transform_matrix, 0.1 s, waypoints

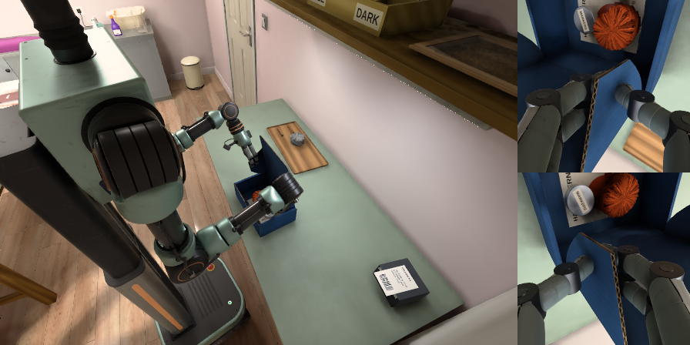R 435 -126 194, 26 47 -84, 7 86 50, 2, tips 0 -17 145, 12 2 145, -12 1 145. L 458 72 195, 14 -52 -84, 13 85 -50, 1, tips 0 18 144, 12 0 146, -12 0 144. Base. Camera 76 -565 925, 37 58 -73, 83 -55 -2
right matrix: -0.965 0.066 0.255 0.435 0.184 0.863 0.471 -0.126 -0.189 0.501 -0.845 0.194; gripper: 0.002; thumb: 0.000 -0.017 0.145; index: 0.012 0.002 0.145; middle: -0.012 0.001 0.145
left matrix: -0.981 0.134 0.140 0.458 0.043 0.855 -0.517 0.072 -0.188 -0.501 -0.844 0.195; gripper: 0.001; thumb: 0.000 0.018 0.144; index: 0.012 0.000 0.146; middle: -0.012 0.000 0.144
base: 0.000 0.000 0.000

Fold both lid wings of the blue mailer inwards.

right matrix: -0.830 -0.114 0.546 0.404 0.168 0.882 0.440 -0.118 -0.532 0.457 -0.713 0.154; gripper: 0.000; thumb: 0.000 -0.006 0.141; index: 0.012 -0.007 0.141; middle: -0.012 -0.005 0.142
left matrix: -0.847 0.317 0.428 0.422 0.032 0.832 -0.554 0.072 -0.531 -0.455 -0.715 0.155; gripper: 0.000; thumb: 0.000 0.006 0.140; index: 0.012 0.010 0.141; middle: -0.012 0.005 0.142
base: 0.000 0.000 0.001
